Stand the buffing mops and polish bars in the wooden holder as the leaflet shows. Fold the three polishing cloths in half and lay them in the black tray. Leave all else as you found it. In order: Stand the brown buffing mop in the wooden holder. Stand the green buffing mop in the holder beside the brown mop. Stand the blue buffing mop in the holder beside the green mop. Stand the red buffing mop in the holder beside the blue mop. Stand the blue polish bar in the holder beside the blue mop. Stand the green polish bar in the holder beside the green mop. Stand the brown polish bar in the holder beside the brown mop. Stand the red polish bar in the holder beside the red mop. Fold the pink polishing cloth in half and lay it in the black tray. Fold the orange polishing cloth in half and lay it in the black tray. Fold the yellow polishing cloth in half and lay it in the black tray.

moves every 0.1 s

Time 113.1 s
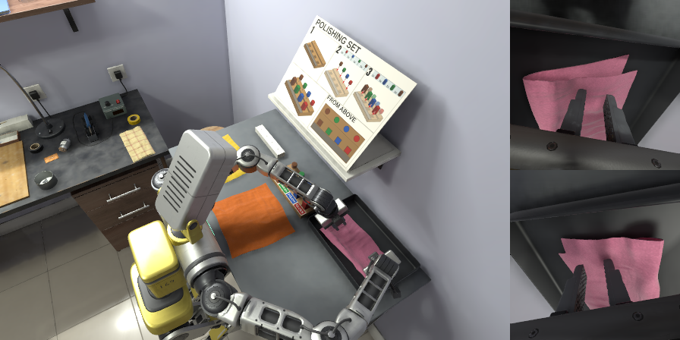C551 R608770358528588539421544457024e543712286 L581771398548588502579456543024e493711432

L500501499
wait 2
R500498499e499495500 L500498500
R500494499 L500494500
R500493500 L501493500
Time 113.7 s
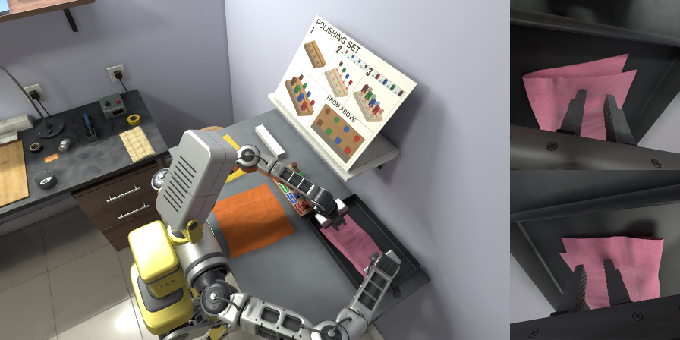C551 R608769358527588539421544457024e543711286 L581770397547588502579456543024e493710432

R500495500 L501494501
R503497502501500499500 L502497503501500499500
R506498504501500497500 L505498506502499497500
R512499508502500495500 L510499511503499495500
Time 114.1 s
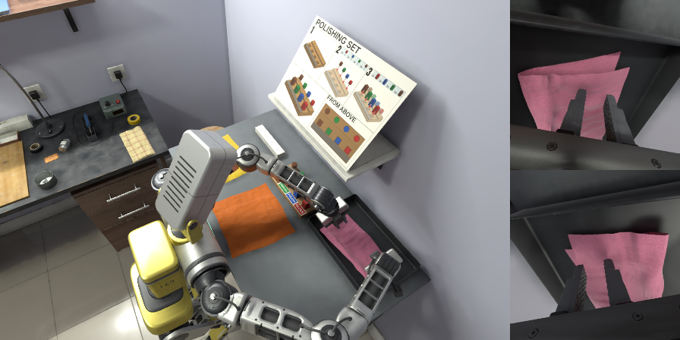C551 R609768359529587540422546458024e543711286 L582768399549587504578454543024e493709432

R518499511503500493500 L514499516504500494500
R521499513503500493500 L517499519505500494500
R521499513502501494500 L518499518504499495500
R519501511501501496500 L516501513502500497500
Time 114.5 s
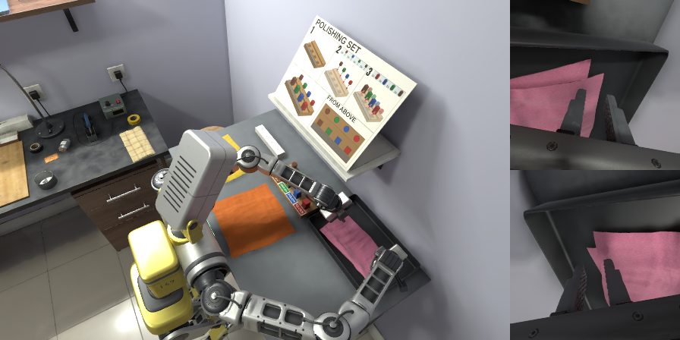C551 R618767364537582543426554460024e545712292 L589767406556582509573445540024e494711431

R516502509501500498500 L514503510
R512505507 L512505507
R509505505 L510505505
R505503503 L506503502
